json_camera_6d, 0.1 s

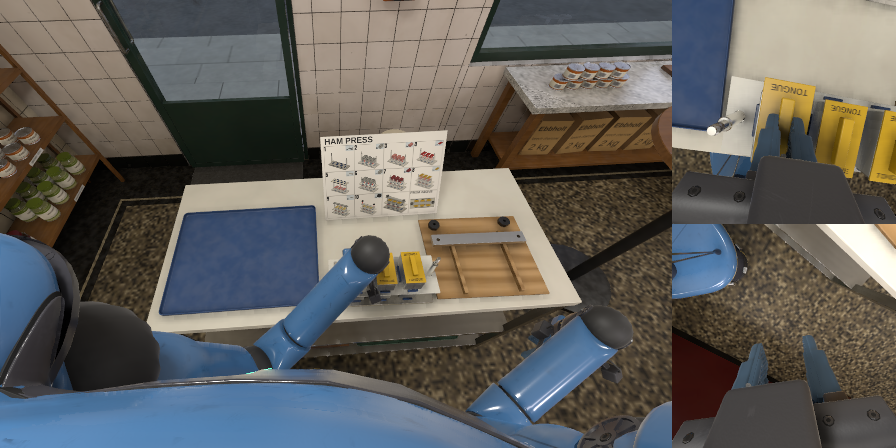R 490 309 708, 0 55 84, 65 -64 42, 40. L 62 101 775, -2 19 98, 100 -4 3, 13. Base. Camera 1744, 0 -55 -84
{"right": {"position": [0.490, 0.309, 0.708], "rotation": [-0.764, -0.540, 0.353, 0.645, -0.641, 0.415], "gripper": 0.040}, "left": {"position": [0.062, 0.101, 0.775], "rotation": [-0.046, -0.981, 0.187, 0.999, -0.042, 0.027], "gripper": 0.013}, "base": [0.000, 0.000, 0.000]}

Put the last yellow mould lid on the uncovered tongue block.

{"right": {"position": [0.490, 0.309, 0.708], "rotation": [-0.764, -0.540, 0.353, 0.645, -0.641, 0.416], "gripper": 0.040}, "left": {"position": [0.063, 0.111, 0.773], "rotation": [-0.046, -0.981, 0.191, 0.999, -0.042, 0.025], "gripper": 0.006}, "base": [0.000, 0.000, 0.000]}
